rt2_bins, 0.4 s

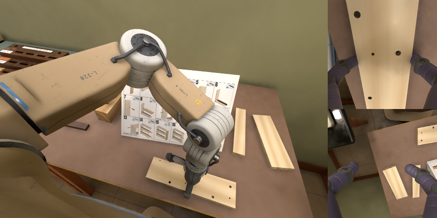R 330 -258 333, 0 0 -100, 0 100 0, 70, tips 0 -44 146, 0 43 147. L 290 58 17, 0 0 -100, 98 22 0, 72, tips 0 48 146, 0 -41 146. Base. Camera 89 39 587, 57 35 -74, 52 -86 0

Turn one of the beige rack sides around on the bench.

0 128 128 128 128 128 128 113 128 128 128 128 128 128 128 128 154 128 128 128 138 128 128 128 128 128 128 128 128 128
